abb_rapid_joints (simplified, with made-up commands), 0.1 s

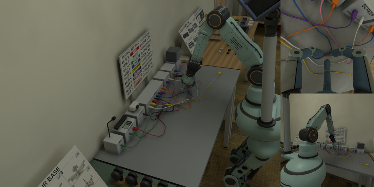R joints 11 32 124 70 -12 17, 460 -144 881, 33 -28 -90, -19 -96 23, 25, tips 0 -20 133, 18 11 133, -18 10 133. Torso joints 303. Base. Camera -65 1486 1977, 40 -73 -55, -90 -42 -9
MoveAbsJ [10.5,31.8,124.5,69.8,-12.3,16.7], v10, fine, tool0;
g_MoveTo 25.3;
Set_thumb [0.0,-20.4,132.9];
Set_index [18.0,10.6,132.7];
Set_middle [-17.9,10.2,132.6];
Set_torso [302.9];
Set_base [0.0,0.0,0.0];

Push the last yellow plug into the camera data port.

MoveAbsJ [16.0,32.3,124.8,75.5,-13.9,14.1], v400, fine, tool0;
g_MoveTo 25.5;
Set_thumb [0.0,-21.2,133.0];
Set_index [18.3,10.5,132.6];
Set_middle [-18.2,9.9,132.4];
